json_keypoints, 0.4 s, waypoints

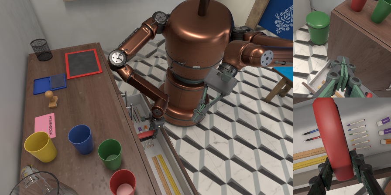R 634 -73 394, 6 -8 -100, -70 -71 1, 37. L 797 138 901, 65 -24 -72, -34 -94 1, 0. Camera 1229 111 1427, -63 -25 -74, -40 92 3
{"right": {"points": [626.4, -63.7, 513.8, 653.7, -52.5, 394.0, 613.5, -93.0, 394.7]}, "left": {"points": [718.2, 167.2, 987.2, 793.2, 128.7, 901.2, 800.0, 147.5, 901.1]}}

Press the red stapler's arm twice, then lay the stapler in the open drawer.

{"right": {"points": [621.3, -54.4, 461.7, 637.8, -56.8, 342.4, 623.7, -71.0, 342.5]}, "left": {"points": [719.0, 167.3, 986.2, 793.9, 128.7, 900.1, 800.8, 147.8, 900.0]}}
